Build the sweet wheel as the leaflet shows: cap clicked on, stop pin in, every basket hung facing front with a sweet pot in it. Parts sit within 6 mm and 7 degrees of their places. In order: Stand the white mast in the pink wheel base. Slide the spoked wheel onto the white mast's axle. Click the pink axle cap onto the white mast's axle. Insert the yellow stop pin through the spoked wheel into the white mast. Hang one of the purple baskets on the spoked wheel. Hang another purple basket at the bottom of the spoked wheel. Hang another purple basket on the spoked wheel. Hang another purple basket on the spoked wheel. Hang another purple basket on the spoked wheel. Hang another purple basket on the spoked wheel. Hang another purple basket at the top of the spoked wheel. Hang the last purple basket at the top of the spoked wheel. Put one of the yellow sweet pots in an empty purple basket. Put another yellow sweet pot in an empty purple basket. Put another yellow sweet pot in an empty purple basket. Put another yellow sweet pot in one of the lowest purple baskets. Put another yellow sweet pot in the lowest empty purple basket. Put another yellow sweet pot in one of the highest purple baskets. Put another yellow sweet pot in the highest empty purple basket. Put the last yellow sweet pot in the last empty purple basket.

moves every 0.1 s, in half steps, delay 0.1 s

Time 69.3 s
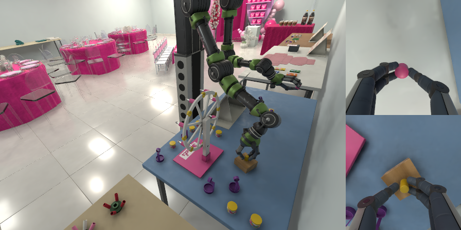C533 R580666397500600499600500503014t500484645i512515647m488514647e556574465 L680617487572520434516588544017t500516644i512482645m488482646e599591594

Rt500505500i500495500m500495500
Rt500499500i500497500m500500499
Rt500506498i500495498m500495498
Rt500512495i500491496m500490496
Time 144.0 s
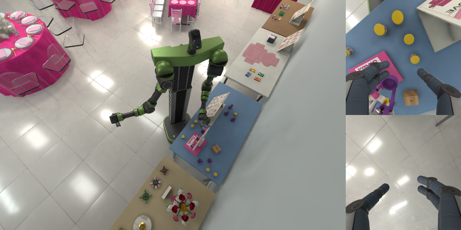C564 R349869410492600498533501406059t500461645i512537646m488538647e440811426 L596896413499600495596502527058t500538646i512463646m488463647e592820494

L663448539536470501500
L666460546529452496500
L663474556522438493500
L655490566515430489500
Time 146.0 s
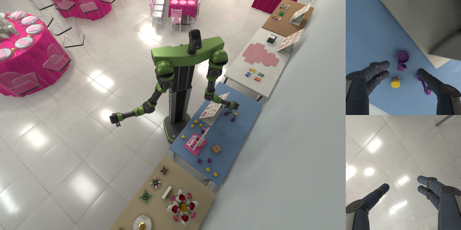C564 R349869411492600498533501406059t500461645i512537646m488538647e440811426 L680908469508600501491500600058t500538646i512463646m488463647e599822470

hold
hold
L501510503500498500500
L504524501
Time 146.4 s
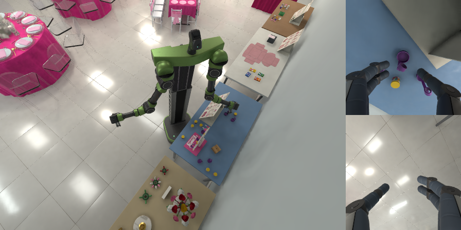C564 R349869410492600498533501406059t500461645i512537646m488538647e440811426 L680908469509600501490500600058t500538646i512463646m488463647e599822470

L507548503
L510572502498498499500
L509588504
L509594504
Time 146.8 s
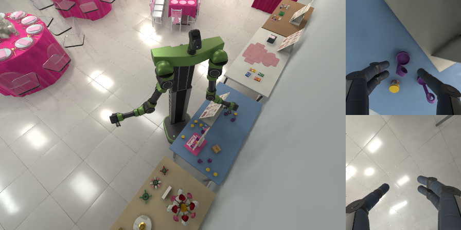C564 R349869410492600498533501406059t500461645i512537646m488538647e440811426 L681916469509600501489500599058t500538646i512463646m488463647e602822469

L507582503500498500500
L506566502
L506550502
L504540501
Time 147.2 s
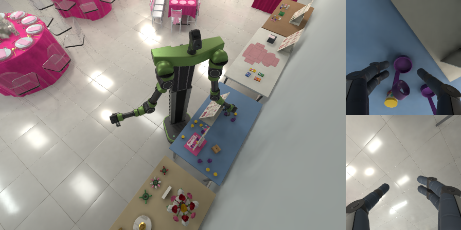C564 R349869410492600498533501406059t500461645i512537646m488538647e440811426 L682928469509600501488500599058t500538646i512463646m488463647e613819467

L504534501
L502528501
L501518503
L501510503
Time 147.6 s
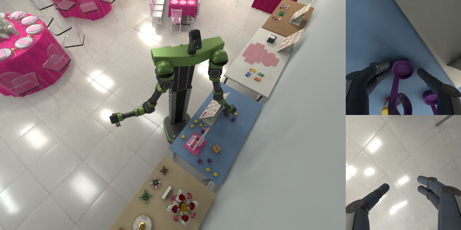C564 R349869410492600498533501406059t500461645i512537646m488538647e440811426 L683934469509600501488500599058t500538646i512463646m488463647e620817465

hold
Lt500496500i500504501m500504500
Lt500495500i500510501m500510500
Lm500505500
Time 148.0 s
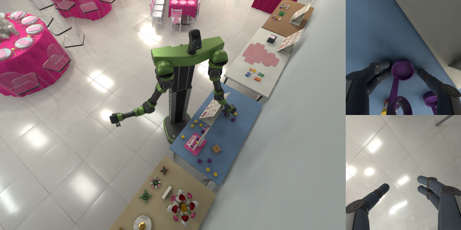C564 R349869410492600498533501406059t500461645i512537646m488538647e440811426 L683934469509600501488500599056t500537646i512464646m488464647e622816465

Lt500494500i500505500m500505500
Lt500494500i500505500m500504500
Lt500491498i500507499m500507499
Lt500485495i500513497m500512497
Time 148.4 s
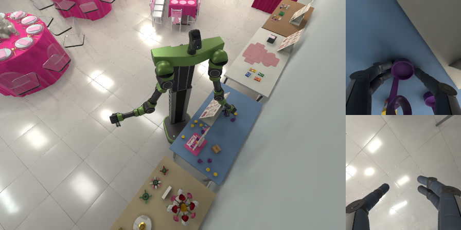C564 R349869410492600498533501406059t500461645i512537646m488538647e440811426 L683934469509600500488501599043t500530646i512469647m488471647e622816465

Lt500488496
Lt500490497i500511498
Lt500491498
Lm500510498
hold
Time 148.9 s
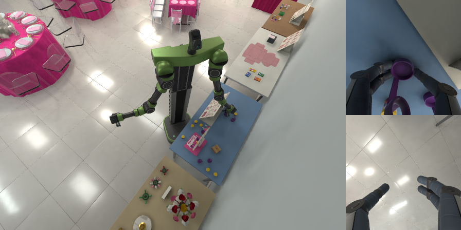C564 R349869410492600498533501406059t500461645i512537646m488538647e440811426 L683934469509600500488501599040t500528645i512471646m488472646e622816465

Li500510499
hold
hold
L499490502
L499478502
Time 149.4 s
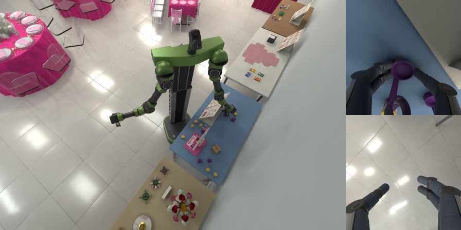C564 R349869410492600498533501406059t500461645i512537646m488538647e440811426 L683934469509600500488501599040t500529645i512471646m488472646e622816465

L501460498t500492498i500509498m500509498
L499444491500498500500i500508498m500508498
L499422485498496499500
L499402480i500507498
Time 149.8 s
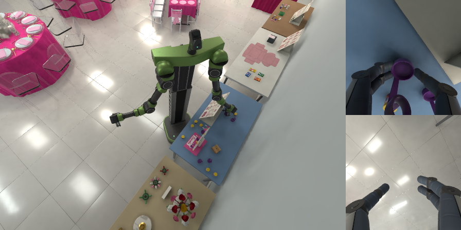C564 R349869410491600498533501406059t500461645i512537646m488538647e440811426 L683930469509600501488500599040t500529645i512471647m488472646e616818466

L495380479496500500500
L491360477496506500500i500508498
L484344479497514501500
L479336481497520501500t500490498
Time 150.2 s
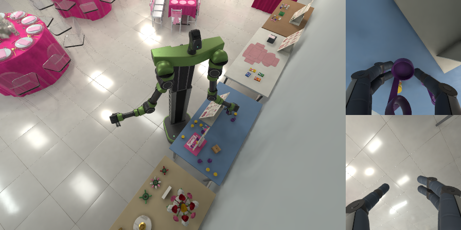C564 R349869410492600498533501406059t500461645i512537646m488538647e440811426 L682913466509600500487502599040t500529645i512471646m488472646e604821469

L474330484502526501500
L470330489505528498500
L470330495513532494500
L471334502521532491500
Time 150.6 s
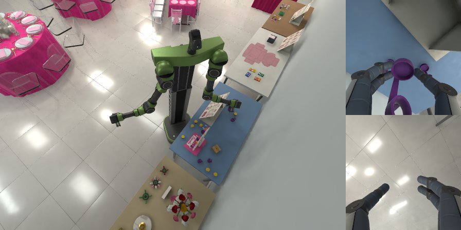C564 R349869410492600498533501406059t500461645i512537646m488538647e440811426 L679888463509600499499501600040t500529645i512471646m488472646e592823471

L477348509528528487500
L482368513534524485500
L489400513530516488500
L494430510523510490500
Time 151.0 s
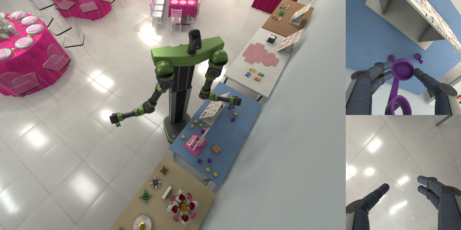C564 R349869410492600498533501406059t500461645i512537646m488538647e440811426 L675864464516598509514488598040t500529645i512471646m488472646e585823474

L497460507515506493500
hold
hold
hold
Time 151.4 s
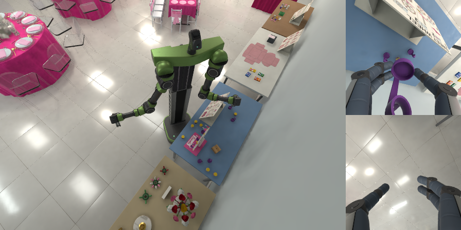C564 R349869410492600498533501406059t500461645i512537646m488538647e440811426 L674855465521596518518478596040t500529645i512471646m488472646e583823475

hold
hold
B500496500
B501489500
B503479500
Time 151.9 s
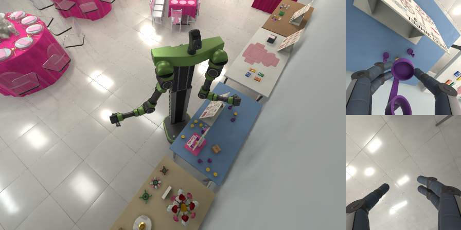C564 R349869410492600498533501406059t500461645i512537646m488538647e440811426 L674855465521596519518477596040t500529645i512471646m488472646e583823475

B504471500
B504463500
B505457500
B506450500
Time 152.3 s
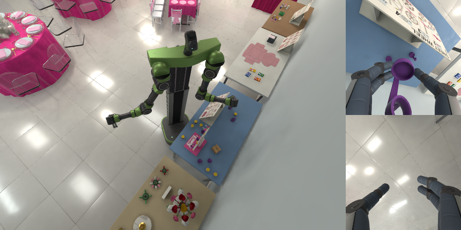C564 R339868406491600498533501406059t500461645i512537646m488538647e430811421 L664855461521596519518477596040t500529645i512471646m488472646e573823471

B507445500
B507441500
B507439500
Lt500491498 B507437500
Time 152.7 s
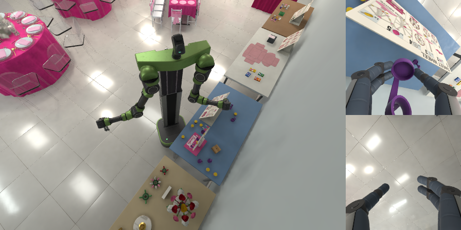C564 R318869397491600498533501406059t500461645i512537646m488538647e409811412 L643855452521596519518477596040t500529645i512471646m488472646e552823462

B507435500
B508435500
B508437500
B507441500
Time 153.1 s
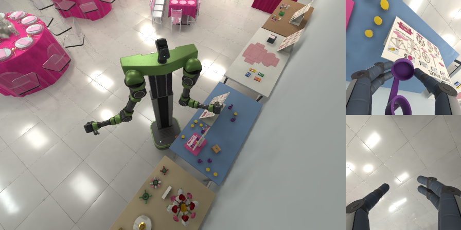C564 R293869387492600498533501406059t500461645i512537646m488538647e384811402 L618855441522596519518477596040t500529645i512471646m488472646e527823451

B506444500
B506449500
B506455500
B505462500
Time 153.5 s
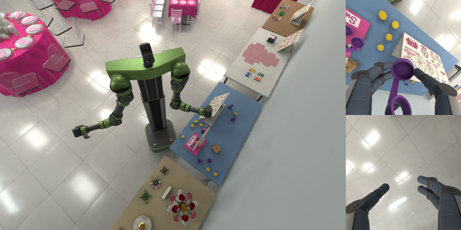C564 R271869377492600498533501406059t500461645i512537646m488538647e362811393 L596855432522596519518477596040t500529645i512471646m488472646e505823442

B504469500
B502477500
B501485500
B501493500
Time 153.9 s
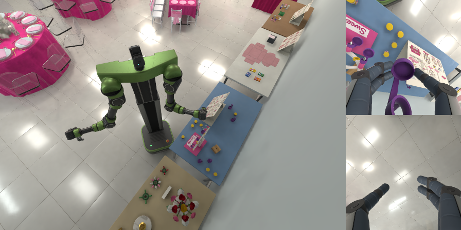C564 R258869372492600498533501406059t500461645i512537646m488538647e350811387 L583855426522596519518477596040t500529645i512471646m488472646e493823436

B504495500
B509489500
B515479500
B522469500
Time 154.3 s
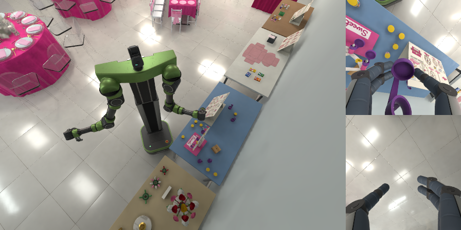C564 R257868370491600497533500406059t500461645i512537646m488538647e347811385 L581855425521596519518477596040t500529645i512471646m488472646e490823434

B528461500
B533454500
B536450500
B538446500
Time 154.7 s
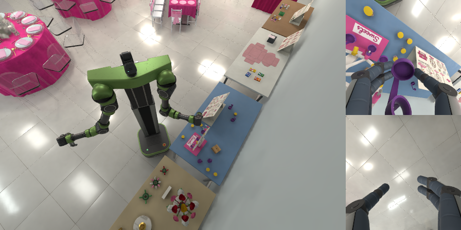C564 R244869355492600498533501406059t500461645i512537646m488538647e335811370 L569855410522596519518477596040t500529645i512471646m488472646e478823420

B540444500
B541444500
B540445500
B538446500
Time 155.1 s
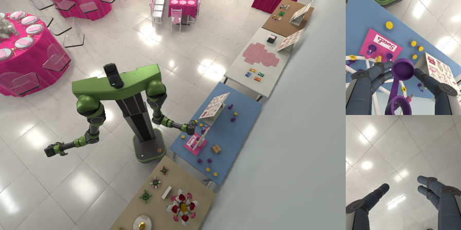C564 R227869333492600498533501406059t500461645i512537646m488538647e318811348 L551855387522596519518477596040t500529645i512471646m488472646e461823397

B536450500
B533455500
R504496506 B528462500
B522469500
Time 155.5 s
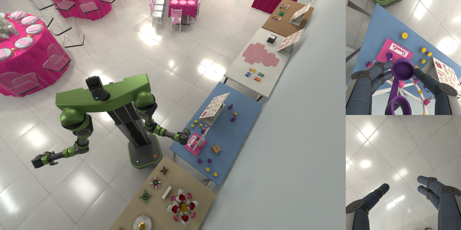C564 R210870311492600498533501406059t500461645i512537646m488538647e302811327 L535855366522596519518477596040t500529645i512471646m488472646e445823377

L506502507 B515478500
B509487500
hold
hold
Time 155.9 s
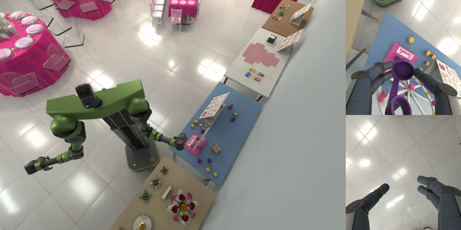C564 R203869302492600498533501406059t500461645i512537646m488538647e295812318 L528855356522596519518477596040t500529645i512471646m488472646e437823367

hold
hold
hold
hold
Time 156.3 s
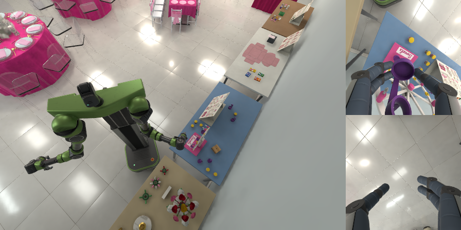C564 R204869303491600498533501406059t500461645i512537646m488538647e294811318 L528855357521596519518477596040t500529645i512471646m488472646e437823367

hold
hold
hold
hold
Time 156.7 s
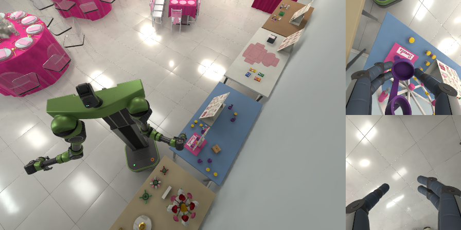C564 R203869302492600498533501406059t500461645i512537646m488538647e294811318 L528855356522596519518477596040t500529645i512471646m488472646e437823367

R501502503 L503506503
R500514500e500516500 L501516503e500516500
R500530500e500532500 L500532500t500492499i500509498e500532500
R502548501e500548500 L500548500e500548500
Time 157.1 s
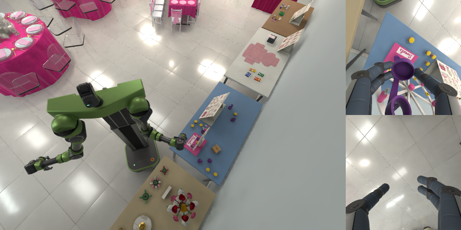C564 R203870302492600498533501406059t500461645i512537646m488538647e294811318 L528856357522596519518477596040t500529645i512471646m488472646e437823367

R501562503e500556500 L502562501e497554501
R501566503e500558500 L501566503e497558501
R501566503e500560500 L501568503e497560501
R501562503e500560500 L501564503e500560500
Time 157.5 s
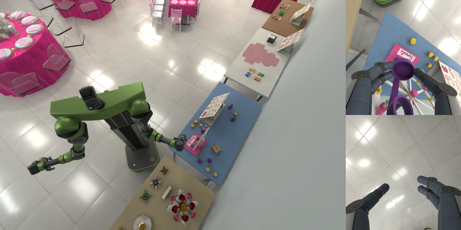C564 R203878302492600498533501406059t500461645i512537646m488538647e294819318 L528864357522596519518477596041t500530646i512472646m488473646e437830367

R501560503e500560500 L501562503e500560500
R501558503e500560500 L502560501i500508498m500507499e500560500
R502556501e500560500 L502560501t500492498i500507498e500560500
R502558501e500560500 L502560501e500560500
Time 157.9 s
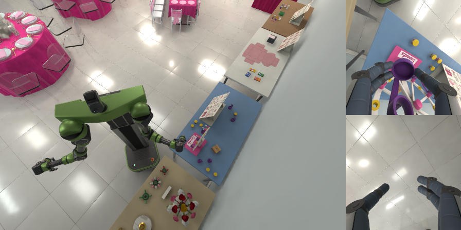C564 R203888302492600498533501406059t500461645i512537646m488538647e294828318 L528874357522596519518477596040t500530646i512472646m488473646e437840367

R502556501e500560500 L501558503e500560500
R501558503e500560500 L501560503e500560500
R501556503e500560500 L501558503e500560500
R501556503e500560500 L501558503e500560500
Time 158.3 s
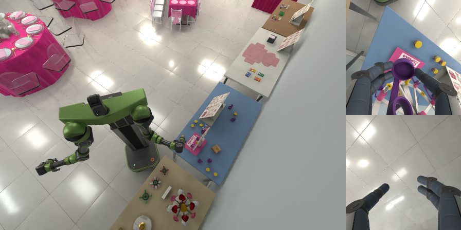C564 R203897302492600498533501406059t500461645i512537646m488538647e294837318 L528883357522596519518477596041t500530645i512472646m488473646e437849367

R501550503e500560500 L501552503e503560499
R502538501e500554500 L502540501e503554499
R502522501 L502524501
L502512501
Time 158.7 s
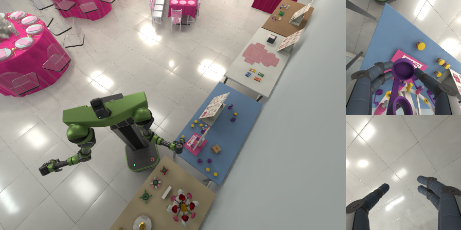C564 R203905302492600498533501406059t500461645i512537646m488538647e294846318 L528891357522596519518477596041t500530645i512472646m488473646e437858367

hold
hold
hold
R501500503
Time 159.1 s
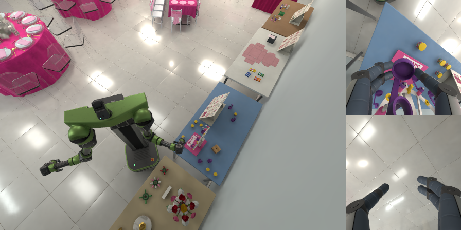C564 R203906302492600498533501406059t500461645i512537646m488538647e294849318 L528892357522596519518477596041t500530645i512472646m488473646e437860367

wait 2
L501508498492500503500
L504516491486498508500
L510528480473498513500
L519538473468496516500
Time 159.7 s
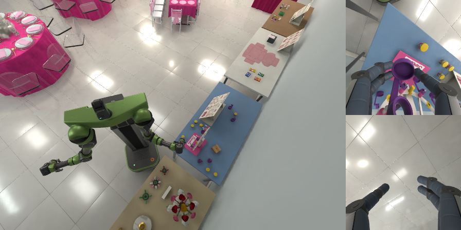C564 R203906302492600498533501406059t500461645i512537646m488538647e294849318 L528893356520597515518481597041t500530645i512472646m488473646e437860367

L535542477479496509500
L549538484499498497500
L552528494519500490500
L550518498527502487500
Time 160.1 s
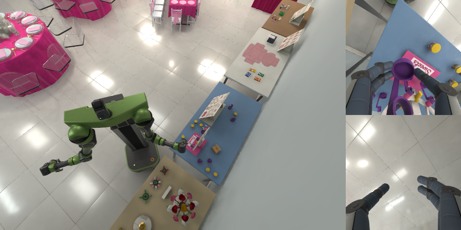C564 R203906302492600498533501406059t500461645i512537646m488538647e294849318 L533900352516599507517490598041t500530645i512472646m488473646e442860364

L541508492523502490500
L535504488
L524500488
hold
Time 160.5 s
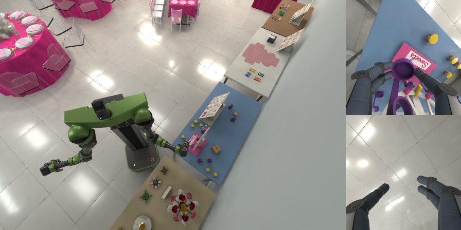C564 R203906302492600498533501406059t500461645i512537646m488538647e294849318 L539901351521596518517478596041t500530645i512472646m488473646e447860362

hold
hold
hold
L507502503
L513506505
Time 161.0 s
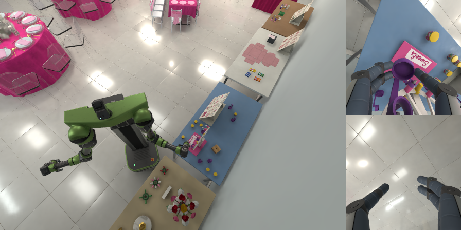C564 R203906302492600498533501406059t500461645i512537646m488538647e294849318 L540901350521596519517478596041t500530645i512472646m488473646e449860361

L520508503502500501500
L525508503
L527506497503500499500
L526504493
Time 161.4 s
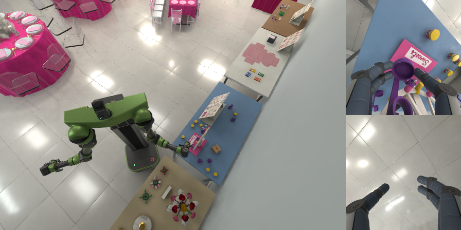C564 R203906302492600498533501406059t500461645i512537646m488538647e294849318 L543902350521596519517477596041t500530645i512472646m488473646e451860360

L523502490
L520500488
L517500489497500497500
L516502491494502493500
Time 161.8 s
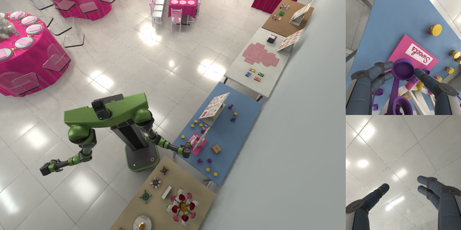C564 R203906302492600498533501406059t500461645i512537646m488538647e294849318 L546902349521596520517476596041t500530645i512472646m488473646e454859359

L516502491491504490500
L516502491490504488500
L514502490490504488500
L514502492491504490500
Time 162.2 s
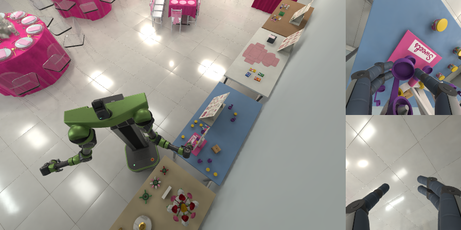C564 R203906302492600498533501406059t500461645i512537646m488538647e294849318 L549903347525595516517479596041t500530645i512472646m488473646e454859359

L508502495494502493500
L505502498
hold
hold
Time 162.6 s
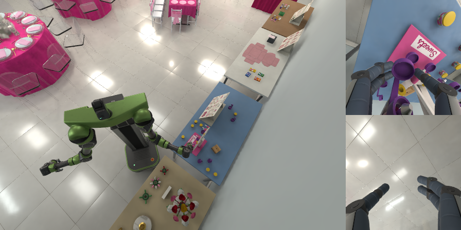C564 R203906302492600498533501406059t500461645i512537646m488538647e294849318 L550903346530595512518482597041t500530645i512472646m488473646e453859359

hold
L499500502t500496499i500504499m500504499
L498500499t500499500i500501500m500501500
L496500499t500501500i500498500m500498500
L495500496t500503500i500497500m500497500
L495500496t500504500i500496500m500496500
